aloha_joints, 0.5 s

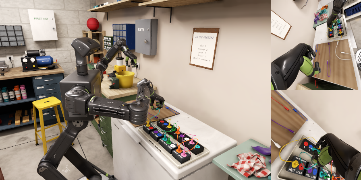R joints 84 16 -81 103 52 -83 56, 486 48 154, 5 -9 -99, 89 46 0, 1, tips 18 34 106, 19 56 108, 6 45 63, -10 42 56, -22 41 51. L joints 99 94 -49 111 115 -99 -2, 302 400 367, -1 0 -100, -87 50 0, 12, tips 18 -28 106, 18 -66 108, 7 -44 74, -10 -40 66, -22 -39 59. Torso joints 429. Base. Camera 340 -1010 686, 0 94 -34, 100 0 0
[1.732, 1.638, -0.864, 1.944, 1.999, -1.725, -0.033, 0.12, 0.018, -0.028, 0.106, 0.018, -0.066, 0.108, 0.007, -0.044, 0.074, -0.010, -0.040, 0.066, -0.022, -0.039, 0.059, 1.465, 0.275, -1.410, 1.793, 0.901, -1.448, 0.985, 0.01, 0.018, 0.034, 0.106, 0.019, 0.056, 0.108, 0.006, 0.045, 0.063, -0.010, 0.042, 0.056, -0.022, 0.041, 0.051, 0.429, 0.000, 0.000, 0.000]

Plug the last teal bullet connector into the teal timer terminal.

[1.732, 1.639, -0.864, 1.944, 2.000, -1.725, -0.035, 0.12, 0.018, -0.028, 0.107, 0.018, -0.066, 0.108, 0.006, -0.044, 0.074, -0.010, -0.040, 0.065, -0.021, -0.040, 0.058, 1.487, 0.440, -1.431, 1.669, 0.884, -1.338, 0.677, 0.00, 0.018, 0.042, 0.102, 0.020, 0.048, 0.104, 0.006, 0.045, 0.063, -0.010, 0.042, 0.056, -0.021, 0.041, 0.051, 0.429, 0.000, 0.000, 0.000]
